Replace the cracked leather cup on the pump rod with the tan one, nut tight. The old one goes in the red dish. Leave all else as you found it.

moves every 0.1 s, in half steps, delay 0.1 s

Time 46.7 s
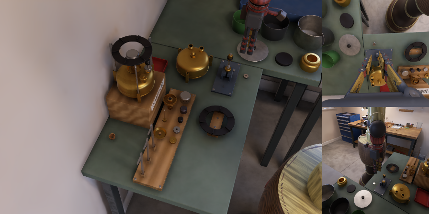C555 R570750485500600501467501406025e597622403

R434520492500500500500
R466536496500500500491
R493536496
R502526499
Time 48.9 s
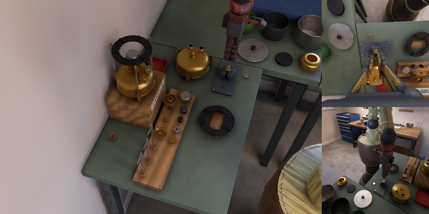C555 R558760485500600501467501406013e589627408

R500480498
R500472498
R501464496
R501458496
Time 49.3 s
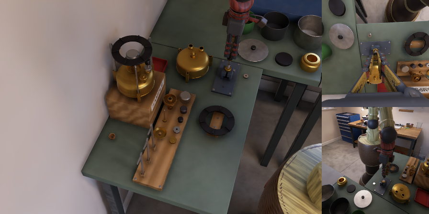C555 R558757485500600501467501406013e590625406

R499462496
R499474498
R500488498
R500494498
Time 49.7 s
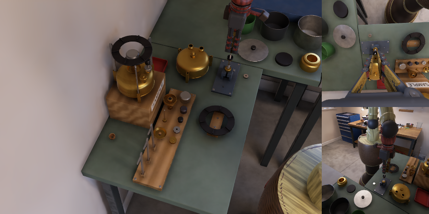C555 R558750484500600501467501406013e591623403

hold
hold
hold
R508496492
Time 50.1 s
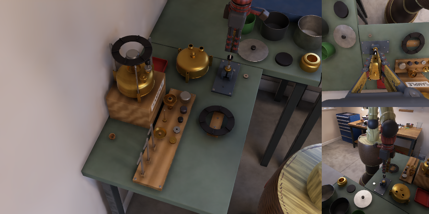C555 R558750485500600501467501406013e591623403

R516496483
R534494471
R547496458
R555520451
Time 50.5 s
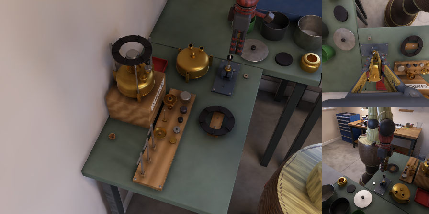C555 R563750481500600501467501406013e593621401

R552548453
R534576469
R516590485
R506598493
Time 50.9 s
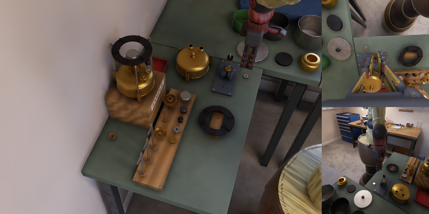C555 R571759473500600501467501406013e596621399

R505596495
R506584493
R504568493
R501548494
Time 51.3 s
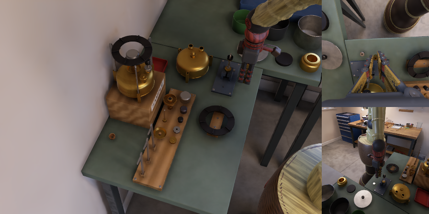C555 R572782472500600500467500406013e593630409

R501530496
R500514498
R500506498500500500513
hold
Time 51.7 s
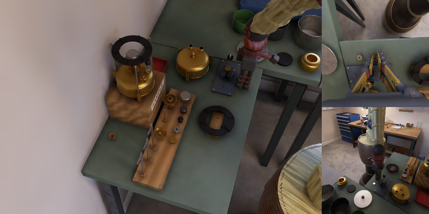C555 R573789472500600500467500406013e592635413

hold
hold
hold
hold
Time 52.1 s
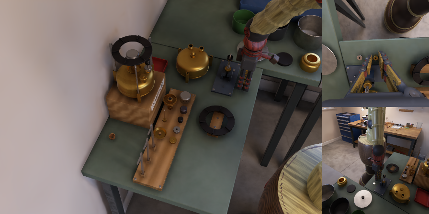C555 R573789472500600500467500406026e592635413

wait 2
R499486498
R499474498502502500507
R499458498503506503500
R500446498505514505500
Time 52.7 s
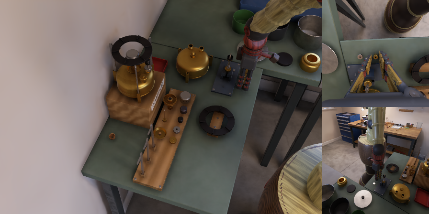C555 R572787472500600501466501406026e592634412

R498436500508528508500
R496434499510540511500
R496426501513550515500
R495418503516556518500
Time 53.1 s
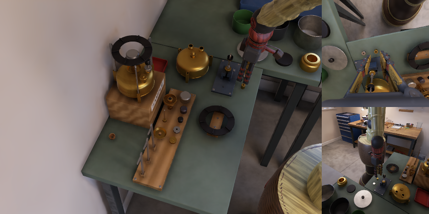C555 R572775472495600507449503414033e596626403

R495414503516558518500
R491416504516556518500
R474424512516554518500
R460440521513548515500
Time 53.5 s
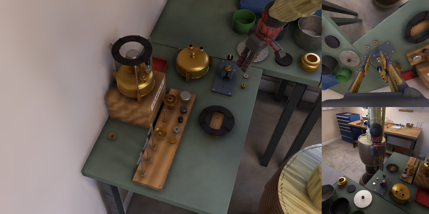C555 R571758474488597523418503442033e601616388

R450482529506528508500
R448524535501510502500
R466548529
R485544519
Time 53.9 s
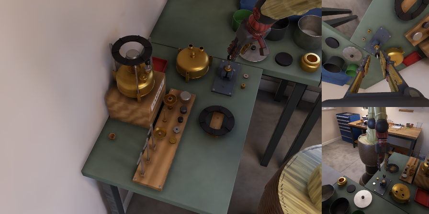C555 R562752478487594531408500462033e598616388

R500530508
R503516503502500500485
R502506500
hold
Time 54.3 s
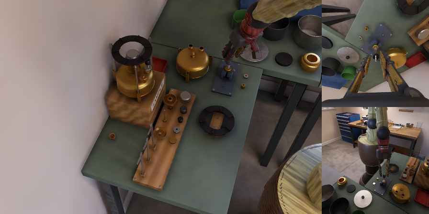C555 R559761483487594531407500462033e595620394

hold
hold
R501498496
R503498497
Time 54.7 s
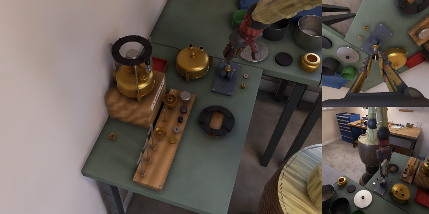C555 R559761483487594532407500462021e595620394

hold
hold
R503488497
R502476499
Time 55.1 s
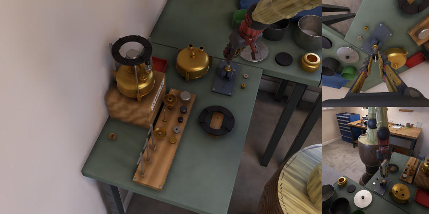C555 R559761483487594532407500462020e595620394

R502460499
R498448500
R484440500500496500500
R464436504500492500500
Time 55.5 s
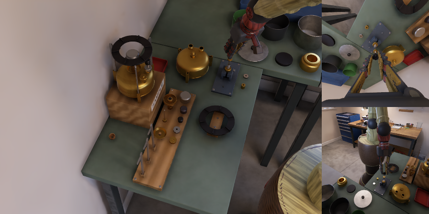C555 R558753483487594532407500462019e596617391

R437446507502488500500
R416462509502484500500
R403488510500480498500
R401510511500478498500
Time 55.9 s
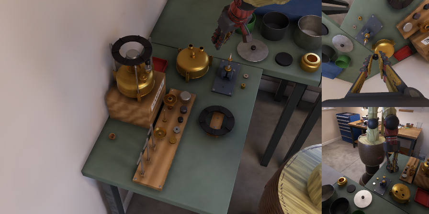C555 R547744485485594531411501455020e594615388

R401526511502478499500
R403530510504478501500
R405532508504478501500
R407532509502478500500
